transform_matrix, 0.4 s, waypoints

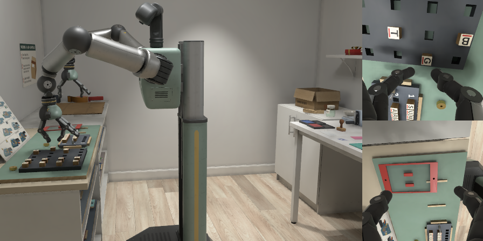R 511 -411 202, -1 0 -100, -100 -1 1, 100, tips 0 -59 145, 23 101 130, 0 58 147, -23 102 129. L 515 156 82, -6 0 -100, 100 0 -6, 25, tips 0 22 145, 23 -102 130, 0 -20 147, -23 -98 133. Base. Camera 216 1772 454, -15 -97 -19, -99 16 0
right matrix: 0.011 -1.000 -0.006 0.511 -1.000 -0.011 -0.005 -0.411 0.005 0.006 -1.000 0.202; gripper: 0.100; thumb: 0.000 -0.059 0.145; index: 0.023 0.101 0.130; middle: 0.000 0.058 0.147; ring: -0.023 0.102 0.129
left matrix: -0.004 0.998 -0.062 0.515 1.000 0.004 0.003 0.156 0.003 -0.062 -0.998 0.082; gripper: 0.025; thumb: 0.000 0.022 0.145; index: 0.023 -0.102 0.130; middle: 0.000 -0.020 0.147; ring: -0.023 -0.098 0.133
base: 0.000 0.000 0.000

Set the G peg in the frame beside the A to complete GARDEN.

right matrix: 0.001 -1.000 -0.005 0.511 -1.000 -0.001 -0.006 -0.411 0.006 0.005 -1.000 0.202; thumb: 0.000 -0.061 0.146; index: 0.023 0.103 0.130; middle: 0.000 0.059 0.147
left matrix: -0.003 0.999 -0.054 0.519 1.000 0.004 0.011 0.166 0.011 -0.054 -0.999 0.051; thumb: 0.000 0.022 0.144; index: 0.023 -0.101 0.130; middle: 0.000 -0.020 0.146; ring: -0.023 -0.103 0.129
